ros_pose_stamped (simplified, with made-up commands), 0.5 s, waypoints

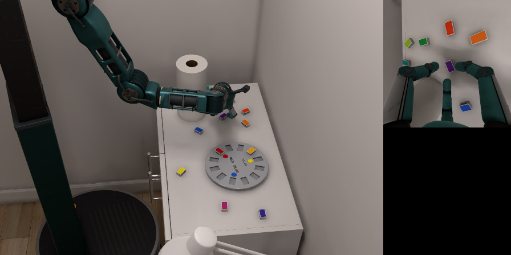R 535 -62 51, 28 36 -89, -54 -71 -45, 38, tips 0 -28 152, 24 14 152, -24 14 152. Base. Camera -79 -1288 1255, 27 67 -69, 93 -37 0
pose: {position: {x: 0.5349, y: -0.0624, z: 0.0511}, orientation: {x: -0.921, y: 0.311, z: -0.076, w: 0.220}}
gripper: {position: 0.0383}
thumb: {thumb_x: 0.0000, thumb_y: -0.0277, thumb_z: 0.1523}
index: {index_x: 0.0236, index_y: 0.0136, index_z: 0.1522}
middle: {middle_x: -0.0237, middle_y: 0.0137, middle_z: 0.1524}
base: {forward: 0.0000, left: 0.0000, turn_left: 0.000}

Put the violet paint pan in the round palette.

pose: {position: {x: 0.5448, y: -0.0498, z: 0.0204}, orientation: {x: -0.922, y: 0.311, z: -0.076, w: 0.220}}
gripper: {position: 0.0388}
thumb: {thumb_x: 0.0000, thumb_y: -0.0278, thumb_z: 0.1523}
index: {index_x: 0.0237, index_y: 0.0140, index_z: 0.1523}
middle: {middle_x: -0.0238, middle_y: 0.0142, middle_z: 0.1525}
base: {forward: -0.0001, left: 0.0000, turn_left: 0.000}
